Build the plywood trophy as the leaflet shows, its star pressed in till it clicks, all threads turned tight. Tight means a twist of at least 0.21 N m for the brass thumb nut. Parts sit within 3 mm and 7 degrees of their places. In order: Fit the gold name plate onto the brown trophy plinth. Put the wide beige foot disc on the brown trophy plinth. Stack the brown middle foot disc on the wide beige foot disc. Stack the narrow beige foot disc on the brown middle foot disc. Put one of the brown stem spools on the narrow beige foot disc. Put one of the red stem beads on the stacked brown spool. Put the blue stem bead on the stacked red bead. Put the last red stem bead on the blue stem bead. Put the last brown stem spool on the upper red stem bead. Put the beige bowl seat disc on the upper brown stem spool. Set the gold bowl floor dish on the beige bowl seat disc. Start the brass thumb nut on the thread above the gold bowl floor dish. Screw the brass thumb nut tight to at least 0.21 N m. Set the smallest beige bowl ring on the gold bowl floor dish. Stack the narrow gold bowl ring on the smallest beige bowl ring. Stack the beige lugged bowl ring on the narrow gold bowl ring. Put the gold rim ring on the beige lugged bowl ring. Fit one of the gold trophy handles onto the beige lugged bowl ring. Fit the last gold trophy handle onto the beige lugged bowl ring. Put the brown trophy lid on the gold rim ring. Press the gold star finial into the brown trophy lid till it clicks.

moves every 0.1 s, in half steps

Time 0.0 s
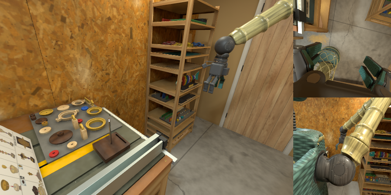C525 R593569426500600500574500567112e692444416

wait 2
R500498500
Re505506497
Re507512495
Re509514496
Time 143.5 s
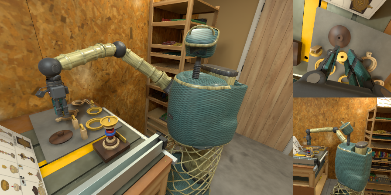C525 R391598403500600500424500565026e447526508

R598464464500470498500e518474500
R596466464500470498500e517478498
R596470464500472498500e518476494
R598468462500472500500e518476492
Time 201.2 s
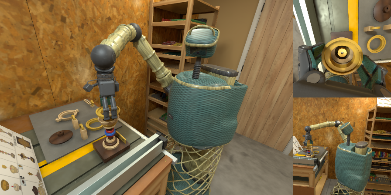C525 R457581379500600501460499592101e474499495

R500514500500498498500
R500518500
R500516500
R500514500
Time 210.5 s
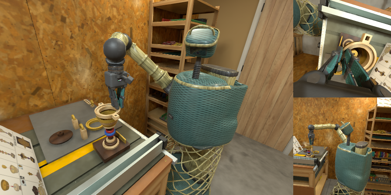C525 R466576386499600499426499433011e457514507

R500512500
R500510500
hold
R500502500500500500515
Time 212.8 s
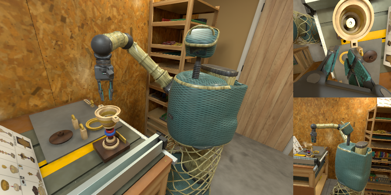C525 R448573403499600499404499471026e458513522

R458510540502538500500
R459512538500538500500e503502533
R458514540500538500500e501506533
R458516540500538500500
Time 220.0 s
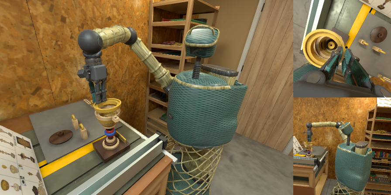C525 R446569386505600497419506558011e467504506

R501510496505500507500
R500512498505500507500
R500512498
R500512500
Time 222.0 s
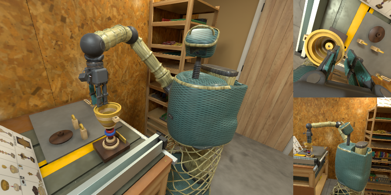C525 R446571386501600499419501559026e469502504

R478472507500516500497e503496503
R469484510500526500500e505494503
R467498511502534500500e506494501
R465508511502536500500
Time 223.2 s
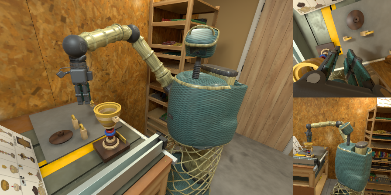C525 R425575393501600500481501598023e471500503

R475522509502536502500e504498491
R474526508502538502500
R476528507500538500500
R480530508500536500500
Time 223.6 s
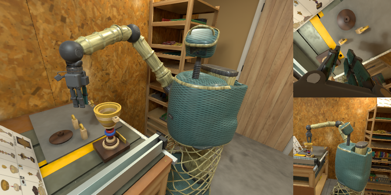C525 R420581395500600500509500600023e472500501

R482532506500536500500
R485532505500536500500
R485534503500536500500e501500486
R487536505502536502500e501500486
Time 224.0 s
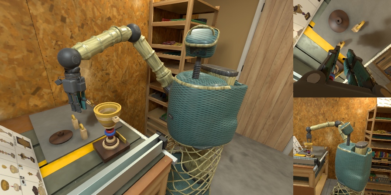C525 R416588396500600500536500593023e473499498

R489536504500536500500
R493536503500536500500
R493536503500536500500
R496538501500534500500
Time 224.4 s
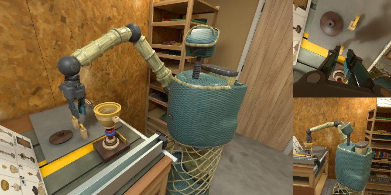C525 R414595397500600501557499582023e474499494

R498538502500530500500
R498534500500520502500e499504485
R500528500500510502500e495506493
R500516500
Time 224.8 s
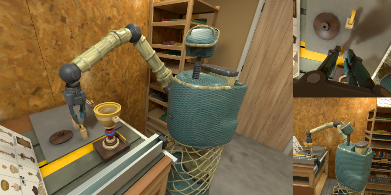C525 R413604397500600501572500569023e474500491

hold
hold
hold
hold
R500510500500498500500
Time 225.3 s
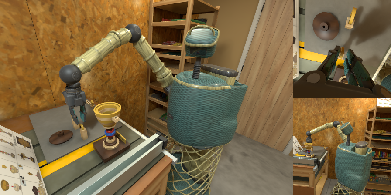C525 R413604397500600500572500569023e474500490

R500522502500496500500
R500532502
R500534500500498500500
R502528500
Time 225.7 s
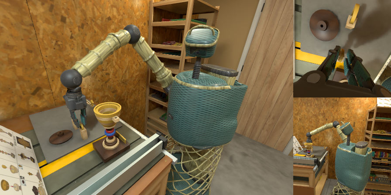C525 R413610397500600500571500571023e472502489

R500518500
R500508500
hold
R502500498500500500477
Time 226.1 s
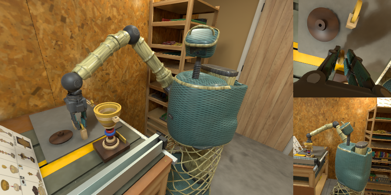C525 R413613397500600500571500571023e472502489

hold
R500498500
hold
hold
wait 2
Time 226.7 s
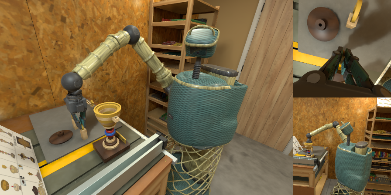C525 R413613397500600500571500571008e472502489

R500490500e498500508
R500476500
R500460500
R502446500
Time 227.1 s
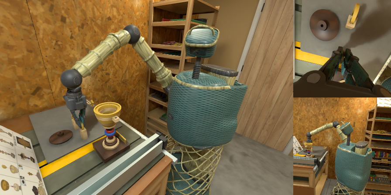C525 R413608397500600500571500571008e473501490

R506428499e522480513
R513414499502502500500e528476514
R521408498502504500500e534470512
R529408496e541468511
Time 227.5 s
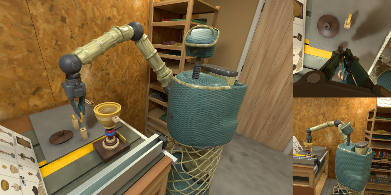C525 R415593397499600501571500570008e479496493

R544414495502502500500e545468510
R557420494502502500500e549466509
R569432493502504500500e554466508
R575444492502504500500e554468508
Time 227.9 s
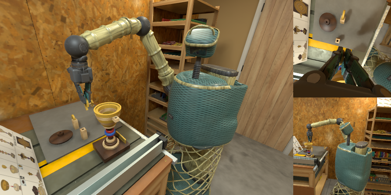C525 R425575396498600502573500569008e490488495

R573458494502502500500e550472507
R563470493e542478505
R542492495e524488503
R521506497e508496500
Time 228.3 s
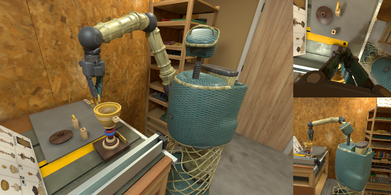C525 R441566395498600503574500568008e499483496

R508510500
R502504500
hold
hold
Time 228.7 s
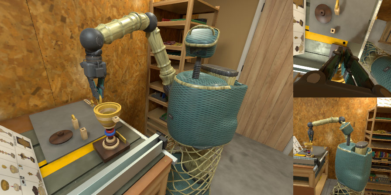C525 R442568395498600502574500568008e499483497

R500506500500500502500
R502510498499498504500
R502512498
R500512500
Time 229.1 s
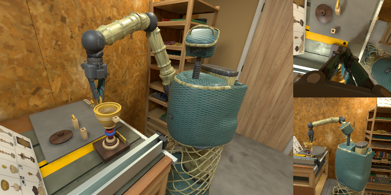C525 R442569395497600502573501568008e500483496

R500508500
hold
hold
hold
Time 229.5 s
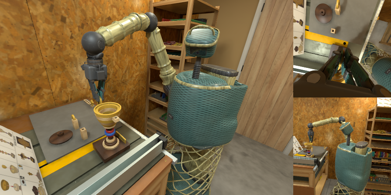C525 R442570395496600502573501568008e500483496

R500502500502498500500
R500504500
R500504498502498502500
R500506500
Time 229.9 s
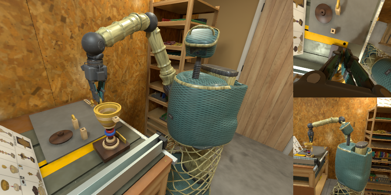C525 R442571394496600503572501569008e500483495

R502510500
R502512500
R500512500e491504502
R500510500
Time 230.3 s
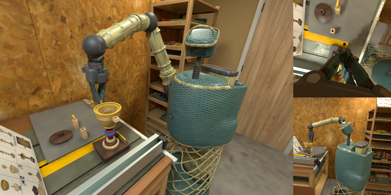C525 R442574395495600503572501569008e499483495

R500506500
R500504500500500500515
hold
hold
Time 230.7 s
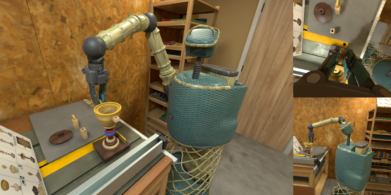C525 R442575395495600503572501569024e499483495

R500498500
hold
hold
hold
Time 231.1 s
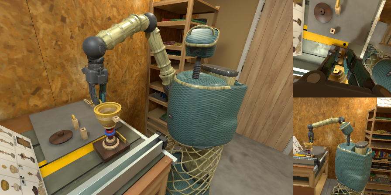C525 R442574395495600503572501569024e499483495

R500486500
R500470500
R493450503
R482442508
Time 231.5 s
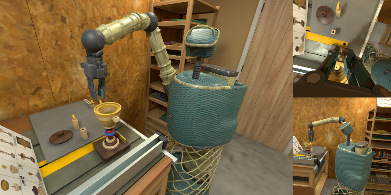C525 R441567395495600503572501569024e500483496

R459468520498500498500e480508518
R436506531e458518522
R420538538e449524517
R418554537500500498500e446528515
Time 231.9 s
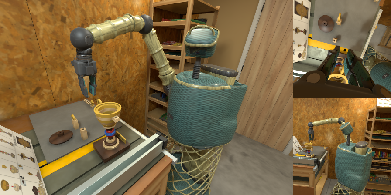C525 R427569402497600502572501569024e493486500

R420558538498500498500e444530514
R416560539e446532515
R418560539498500500500e446534515
R418562537e446538513
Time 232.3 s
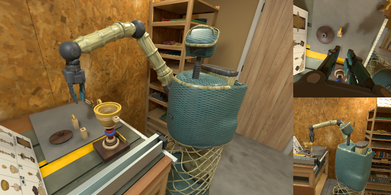C525 R409582410499600501572500569024e480493503

R422560536498500500500
R424566537498500498500
R441572528
R457572519e461532502
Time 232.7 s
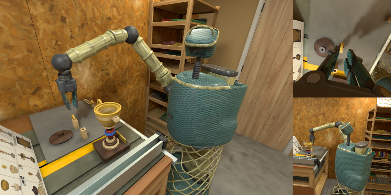C525 R394598417501600500572499569024e469502505

R479556510
R493536503
R500516500
hold
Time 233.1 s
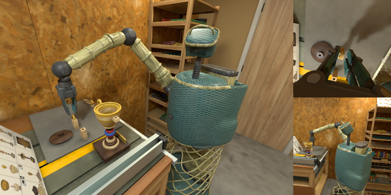C525 R392605418500600500572500569024e465505504

hold
hold
hold
R502498498
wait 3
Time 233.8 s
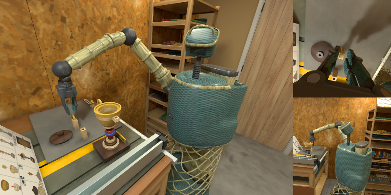C525 R392604418500600500572500569024e466505504

R502510500500496500500
R502522500500494500500
R500532500
R500536500
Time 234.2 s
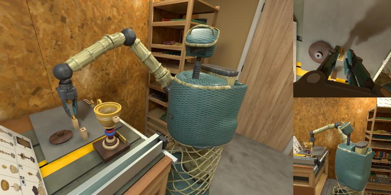C525 R392608418500600500570500571024e464506504

R500528500
R500516500e493508503
R500506500
hold
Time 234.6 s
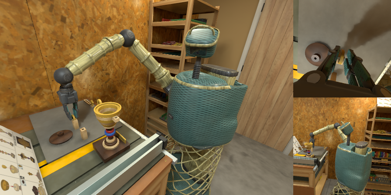C525 R392613418500600500570500571024e463508504

hold
R502500498500500500476
hold
R500500500
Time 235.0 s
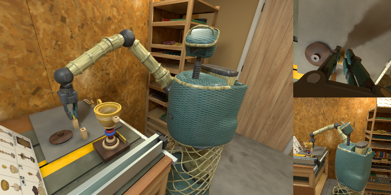C525 R392613418500600500570500571010e463508504

R500498500
hold
hold
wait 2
R500486500
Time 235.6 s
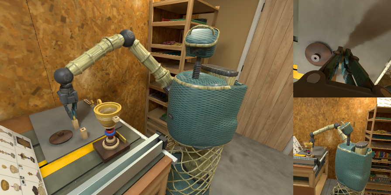C525 R392613418500600500570500571008e463508504

R500470500
R502450498500496500500
R505434497500490500500e513486513
R510428494500478500500e512488519
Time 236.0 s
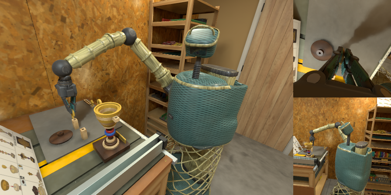C525 R392603418500600500568500574009e466505505

R514430491500468500500e510490519
R517438489500464500500e507494516
R520450486500462500500e503496513
R522458484500460500500e502498511
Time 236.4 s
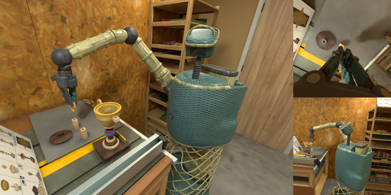C525 R396588415499600500543500590008e467503509

R522458484500462500500e500498508
R524460483500462500500e501498506
R527462479500462500500e501498506
R529464480500462500500
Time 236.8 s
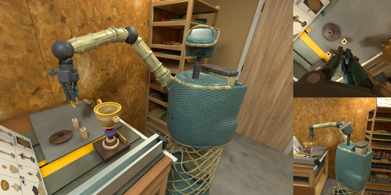C525 R402580411499600500515500599008e468503511

R529464478500460500500
R531468478500462500500
R534470477500462500500
R534472477500462500500e498502500
